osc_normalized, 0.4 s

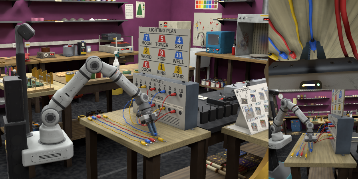R 640 -236 865, 16 -47 -87, 94 33 -1, 16. Base. Camera -300 -2013 1587, 40 89 -22, 91 -41 0

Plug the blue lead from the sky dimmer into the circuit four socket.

[-0.008, -0.013, 0.267, 0.000, -0.001, 0.217, 0.99, 0.000, 0.000, 0.000]
